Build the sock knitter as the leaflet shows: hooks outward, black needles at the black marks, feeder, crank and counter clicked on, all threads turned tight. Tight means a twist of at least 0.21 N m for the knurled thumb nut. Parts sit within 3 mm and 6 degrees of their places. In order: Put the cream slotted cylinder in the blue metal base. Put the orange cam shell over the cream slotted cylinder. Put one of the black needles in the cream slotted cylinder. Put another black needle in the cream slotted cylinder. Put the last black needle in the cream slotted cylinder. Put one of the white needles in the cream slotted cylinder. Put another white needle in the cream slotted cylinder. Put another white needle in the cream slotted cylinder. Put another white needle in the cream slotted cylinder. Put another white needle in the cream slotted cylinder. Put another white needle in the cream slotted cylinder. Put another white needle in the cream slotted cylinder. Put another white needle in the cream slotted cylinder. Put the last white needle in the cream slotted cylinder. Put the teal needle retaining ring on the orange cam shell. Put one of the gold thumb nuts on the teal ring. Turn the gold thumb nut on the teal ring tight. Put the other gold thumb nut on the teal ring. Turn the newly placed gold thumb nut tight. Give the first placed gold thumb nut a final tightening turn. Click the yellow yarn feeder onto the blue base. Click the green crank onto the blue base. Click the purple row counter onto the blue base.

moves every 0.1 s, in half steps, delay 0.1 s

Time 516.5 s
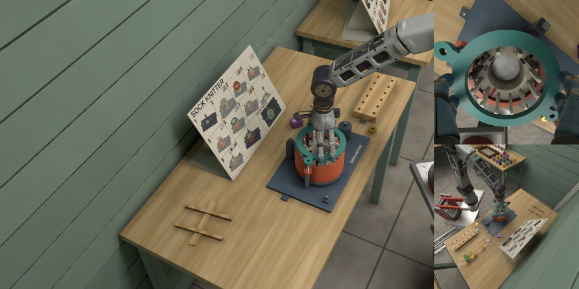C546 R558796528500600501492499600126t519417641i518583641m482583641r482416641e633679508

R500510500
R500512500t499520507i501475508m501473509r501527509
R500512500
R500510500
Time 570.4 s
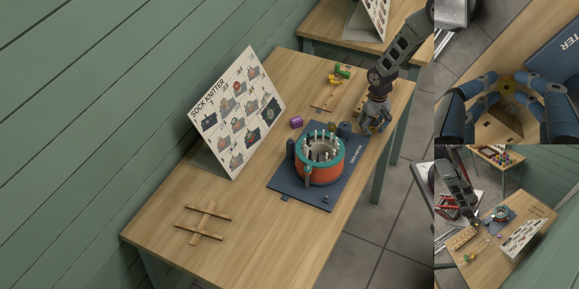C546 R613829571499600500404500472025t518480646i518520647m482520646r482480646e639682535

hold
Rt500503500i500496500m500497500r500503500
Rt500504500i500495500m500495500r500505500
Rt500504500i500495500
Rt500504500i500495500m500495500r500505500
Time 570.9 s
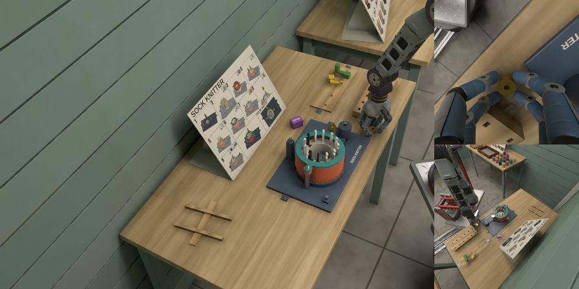C546 R613829571499600501404500472018t518483646i518517647m482517646r482483646e639683535

Rt500504500i500495500m500495500r500505500
Rt500504500i500495500m500495500r500505500
Rt500504500i500495500m500495500r500505500
Rt500504500i500495500m500495500r500505500
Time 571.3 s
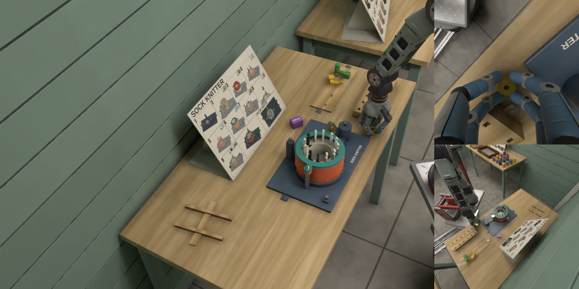C546 R613829571499600501404500472009t518487646i518511647m482512647r482488647e639682535

Rt500499500i500499500m500501500r500505500
Rt500501499i500497499m500498499r500502499
Rt500506497i500491496m500492496r500507496
Rt500510496i500486493m500485493r500512494
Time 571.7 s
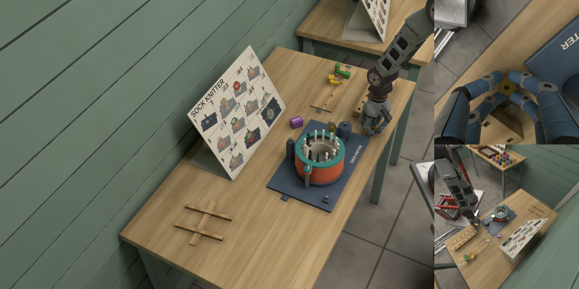C546 R613829571499600501404500472007t518487646i518510647m482512647r482491647e639682535

R499490498i500488495m500488495r500510496
R499470498t500505498r500509496
R492442493500494500500i500491496
R482420483500484500500m500492497
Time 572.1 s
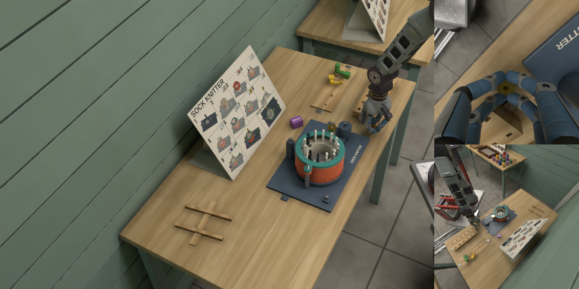C546 R613825571499600501404500472000t519492645i518506645m482506645r482493645e641681532

R465408467500462500500
R448410452500438500500t500506498i500489495m500490496r500511495
R435422441499420498500t499507497i500488494m500489495r500513494
R431434437497410500500t499508497i500486493m500487494r500514493
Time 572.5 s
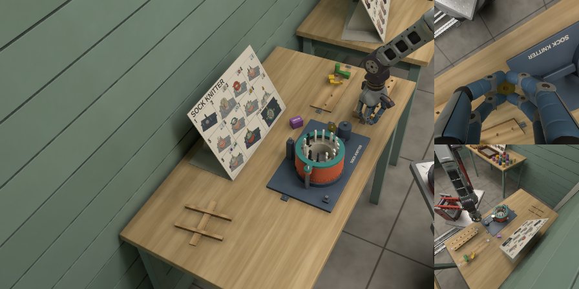C546 R604807564499600501418500443000t519492645i518506645m482506645r482493645e649676517

R427444435497406500500
R428450432498406501500
R424456430498406501500t500508497r500514494
R424462430498406501500
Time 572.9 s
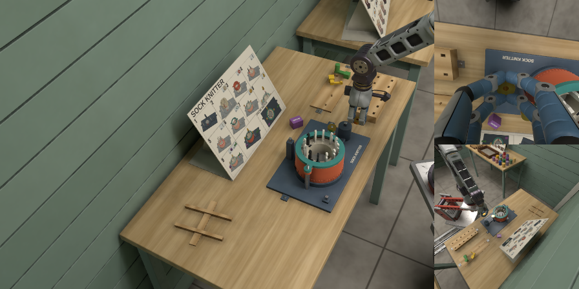C546 R588794548499600500476500403000t519493645i518505645m482504644r482494645e652674507

R421468429498408501500
R421470427498408501500
R420474425498406501500
R420478425497406500500i500486493m500487494r500515493
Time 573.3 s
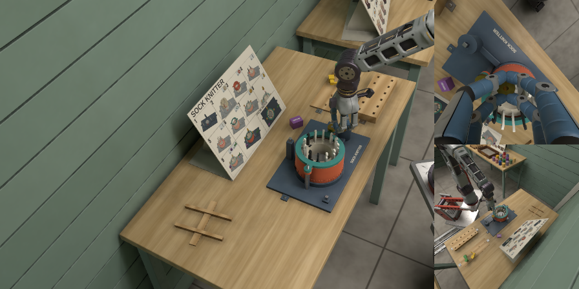C546 R574788535499600500533500406000t520495645i518505645m482504644r482494645e650675506

R419484426498408501500
R417490425498408501500
R416502423500416500500
R412516421500430500500
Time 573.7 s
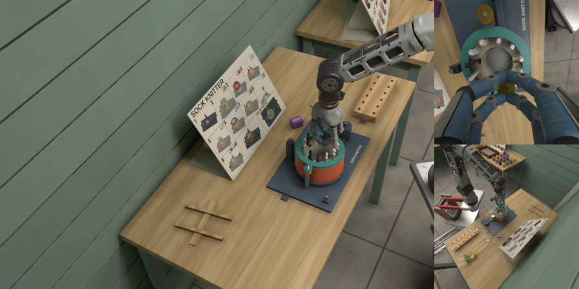C546 R558785519500600500584500445000t520494645i518504645m482504645r482494645e641676505

R428530432498450501500
R453540455498472501500
R477536480498490501500
R492520493
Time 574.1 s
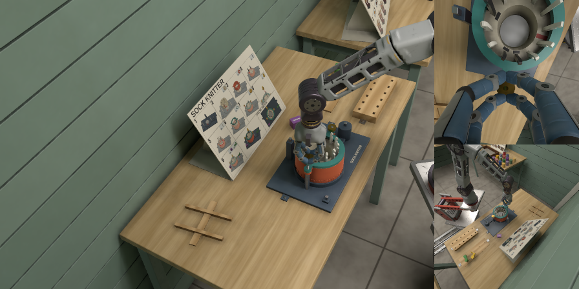C546 R545792508500600500596499473000t520494645i518504645m482504645r482494646e627680503

hold
hold
hold
hold
R500504500
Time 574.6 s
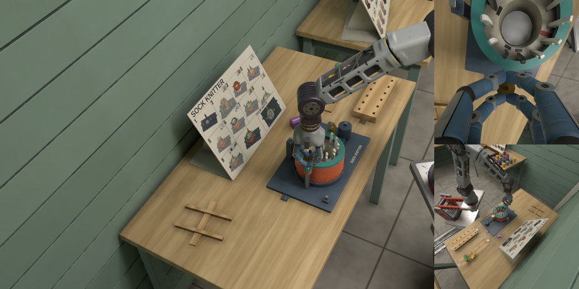C546 R545793507500600499596500473000t520494645i518504645m482504645r482494646e625681502

R500508500
R500512500
R500510500
R500510500
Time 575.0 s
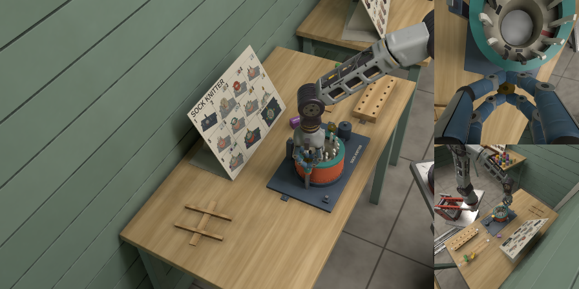C546 R545795507500600499596500473000t520494645i518504645m482504645r482494646e625681503

R500510500
R500512500
R500512500
R501512502t499506497i500488495m500490495r500513494
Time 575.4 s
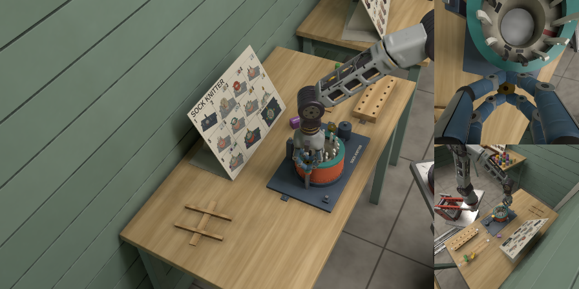C546 R545797507500600499596500473000t520495645i518504645m482504645r482494645e624681503

R501510502t499504498i500491496m500492497r500510496
R500512500
R500512500t499505498i500489495m500490496r500512495
Rt499507497i500487494m500488494r500514493
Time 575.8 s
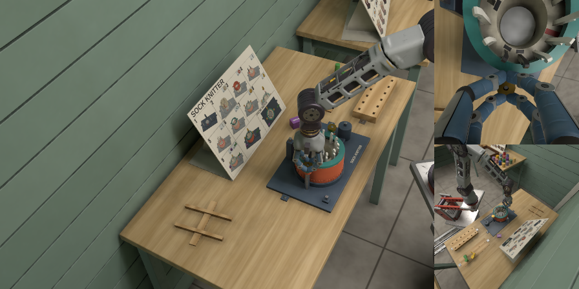C546 R545799507500600499596500473000t519495645i518505645m482505645r482494646e622682503

R500498500t499507497i500485493m500486493r500515493
hold
hold
R500500503t499508497
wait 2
R498500501500510500500
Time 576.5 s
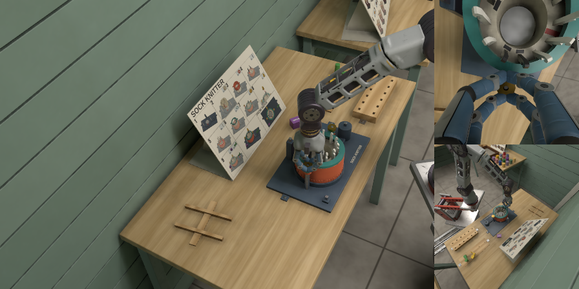C546 R545799507500600499596500473000t519495645i518504646m482504645r482494646e622682503

R498500501500526500500
R498500501500560500500
R498500501500594500500
R498500501502616499500
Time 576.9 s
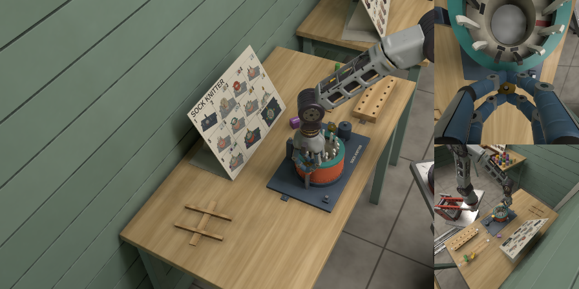C546 R545799507500600499579500439000t519495645i518504646m482504645r482495646e622682503

R498500501502620499500
R498500501500620500500
R498500501500620500500
R500500503500622500500
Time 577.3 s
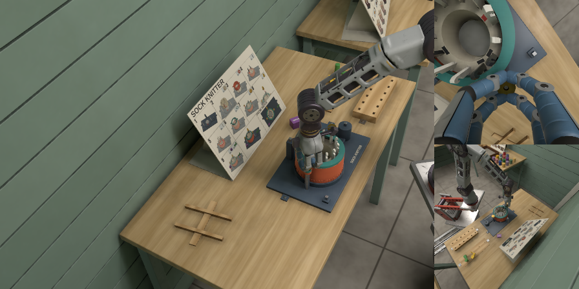C546 R545799507500600499519499402000t519495645i518505646m482504645r482495645e622682503

R500500503502622499500
R500500503500620500500
R498500501499620498500
R498500501500620500500
